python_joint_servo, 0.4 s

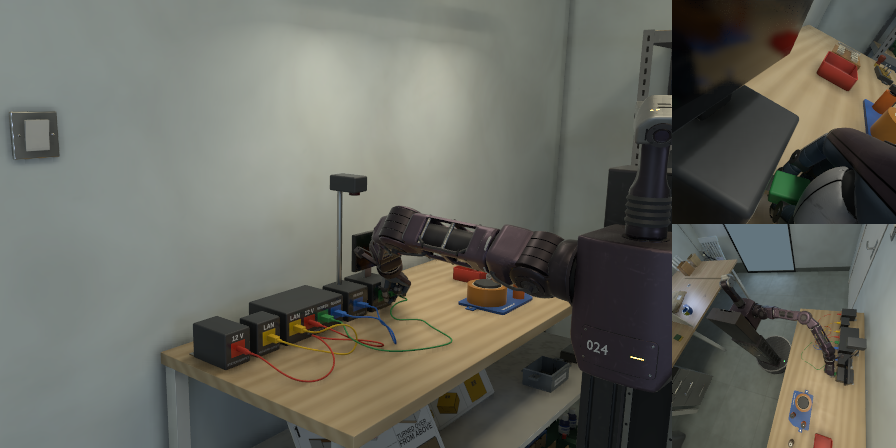R joints -40 97 -106 57 -140 -31 63, -177 -728 30, 3 -26 -96, -100 -7 -1, 0, tips 12 38 100, 20 50 104, 4 40 100, -9 36 47, -18 35 43. Torso joints 572. Base. Camera 1112 382 574, -69 -70 -20, -71 70 1
arm.servo_j([-0.702, 1.695, -1.854, 0.997, -2.438, -0.540, 1.103])
arm.gripper.move(0.000)
arm.move_thumb(0.012, 0.038, 0.100)
arm.move_index(0.020, 0.050, 0.104)
arm.move_middle(0.004, 0.040, 0.100)
arm.move_ring(-0.009, 0.036, 0.047)
arm.move_little(-0.018, 0.035, 0.043)
torso.move(0.572)
base.move(0.000, 0.000, 0.000)

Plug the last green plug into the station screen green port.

arm.servo_j([-0.695, 1.705, -1.850, 1.022, -2.430, -0.507, 1.081])
arm.move_thumb(0.021, 0.074, 0.070)
arm.move_index(0.014, 0.022, 0.090)
arm.move_middle(0.004, 0.025, 0.090)
arm.move_ring(-0.009, 0.035, 0.048)
arm.move_little(-0.018, 0.034, 0.044)
base.move(0.000, 0.000, -0.001)
